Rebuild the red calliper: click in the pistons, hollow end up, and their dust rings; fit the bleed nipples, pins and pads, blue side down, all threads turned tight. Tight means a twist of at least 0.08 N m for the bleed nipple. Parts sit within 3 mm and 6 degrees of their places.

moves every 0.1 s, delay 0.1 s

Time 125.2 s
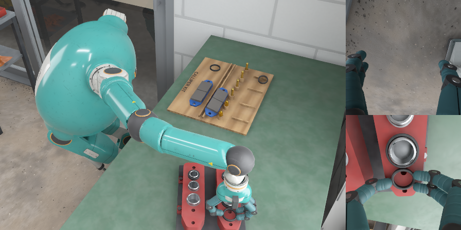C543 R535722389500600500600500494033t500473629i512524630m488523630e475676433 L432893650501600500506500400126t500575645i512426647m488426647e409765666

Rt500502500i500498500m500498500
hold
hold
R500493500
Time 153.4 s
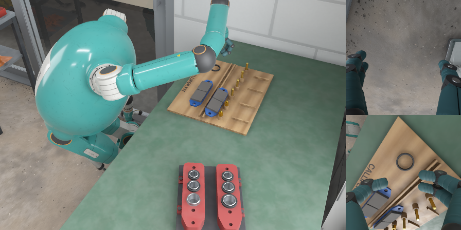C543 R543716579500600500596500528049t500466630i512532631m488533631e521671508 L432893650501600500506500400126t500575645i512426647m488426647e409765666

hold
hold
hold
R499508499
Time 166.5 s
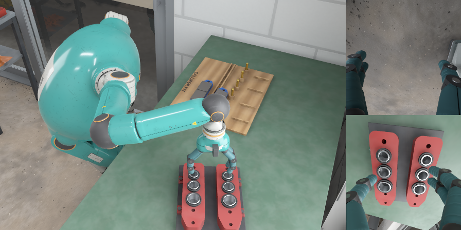C543 R523705421501600500599499510092t500443646i512552647m488552647e452671422 L434893644501600500509500400126t500575645i512426647m488426647e411765660

R509497545501492500500t500507500i500489500m500489500
R509497544500492500500t500508500i500489500m500489500
R509498544500492500500t500509500i500489500m500488500
R509499545501492500500t500509500i500488500m500488500
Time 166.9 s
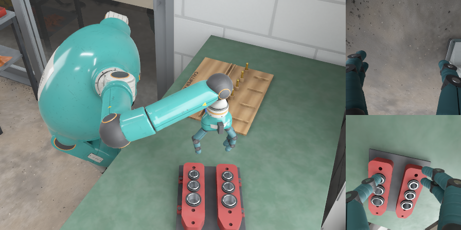C543 R527704440501600499598499522070t500451646i512539647m488538647e458671423 L434893644501600500509500400126t500575645i512426647m488426647e411765660

R509500545501492500500t500509500i500488500m500488500
R509501544500492501500t500509499i500494499m500494499
R509501544500492501500t500511499i500494499m500495499
R509502545501492500500t500512500m500497500
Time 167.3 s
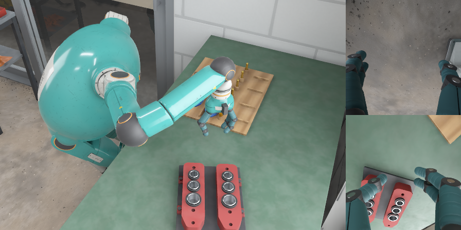C543 R531704459500600499594500534047t500462646i512528647m488527647e469671424 L434893644501600500509500400126t500575645i512426647m488426647e411765660

R509502545501492500500t500502500i500499500m500499500e530500511
R509503544500492500500t500510498i500490498m500490498
R509505544500492500500t500504500i500499500m500499500
R508509544500492500500t500504500
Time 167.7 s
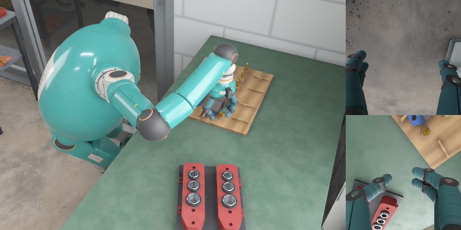C543 R535705478500600499589500545031t500473645i512521646m488521646e483672429 L434893644501600500509500400126t500575645i512426647m488426647e411765660

R508516543501492500500t500511497i500493498m500494498
R508524540501493500500t500501501i500501501m500502501
R506524530500495500500t500498501m500503501
R504519519500497500500
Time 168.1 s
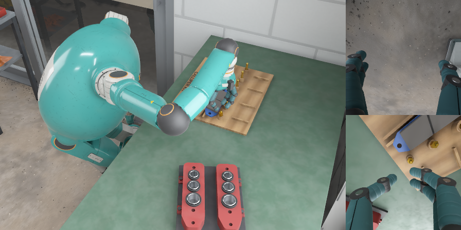C543 R539713496500600500584500554025t500478645i512520646m488521646e496674436 L434893644501600500509500400126t500575645i512426647m488426647e411765660

R501510508
R500503502
R500500500i500501500
hold
R500501500t500504500i500495500m500496500
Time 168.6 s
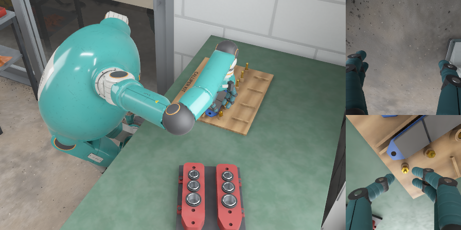C543 R539717499500600500583500555031t500475645i512524647m488524647e500675439 L434893644501600500509500400126t500575645i512426647m488426647e411765660

R501508500500499500500t500505500m500495500
R501515500t500505500i500494500m500495500
R500517500500499500500t500505500i500494500m500495500
R500515499t500505500i500494500m500495500
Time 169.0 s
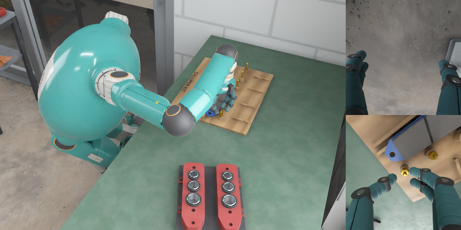C543 R540721499500600500583500556021t500480645i512518647m488519647e500676438 L434893644501600500509500400126t500575645i512426647m488426647e411765660

R500512500t500505500i500494500m500495500
R500507500t500505500i500494500m500495500
R500503500t500505500i500494500m500495500
Rt500505500i500499499m500495500
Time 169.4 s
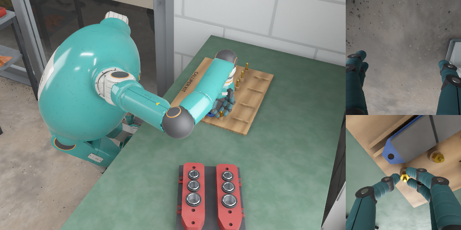C543 R540725499500600500582500557009t500486645i512512647m488513647e500678438 L434893644501600500509500400126t500575645i512426647m488426647e411765660

Rt500499500i500500499m500494500
Rt500503499i500495498m500497499
Rt500507497i500491497m500495497
Rt500508496i500491497
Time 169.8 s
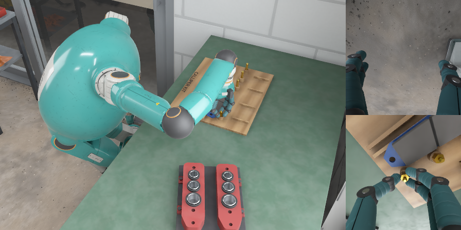C543 R540725499500600500582500557007t500487646i512512647m488511647e500678438 L434893644501600500509500400126t500575645i512426647m488426647e411765660

Rt500508497m500495498
Ri500491497m500495498
hold
hold
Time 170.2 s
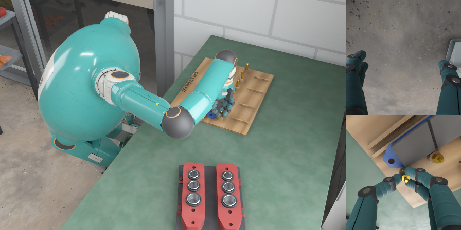C543 R540725499500600500582500557003t500490645i512510647m488510646e500678438 L434893644501600500509500400126t500575645i512426647m488426647e411765660

Rt500507497m500495498
hold
Ri500491497m500495498
R500501500
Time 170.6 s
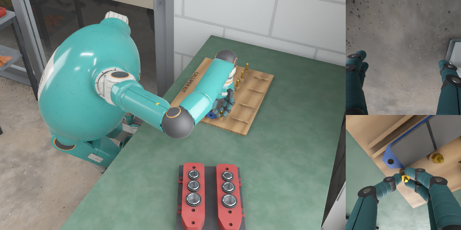C543 R540725499500600500582500557003t500490645i512510647m488509646e500678438 L434893644501600500509500400126t500575645i512426647m488426647e411765660

Rt500508497i500490496
hold
Rt500509496m500494498
hold
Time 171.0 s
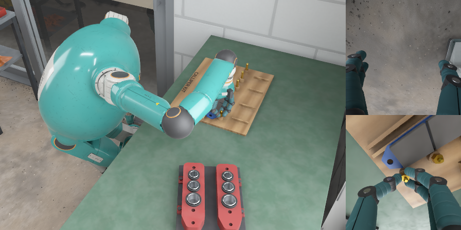C543 R540725499500600500582500557003t500490645i512510647m488509646e499678438 L434893644501600500509500400126t500575645i512426647m488426647e411765660

Ri500490496
R500498500
R500491500
R500482500
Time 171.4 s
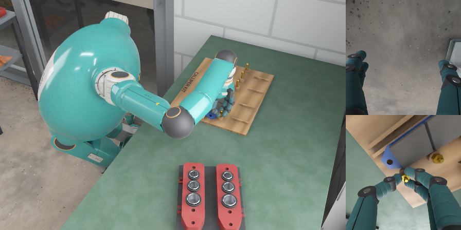C543 R540725499500600500582500557002t500490645i512510647m488509646e500678438 L434893644501600500509500400126t500575645i512426647m488426647e411765660

R500475500e500490503
R500471496500498500500
R499469487500495500500
R499474473500490500500
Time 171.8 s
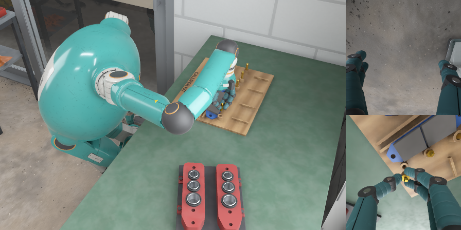C543 R540714498500600500581500558002t500490645i512510647m488509646e499675438 L434893644501600500509500400126t500575645i512426647m488426647e411765660

R499484455500483500500
R498492442500478500500
R498495435500476500500
R498496434499475500500
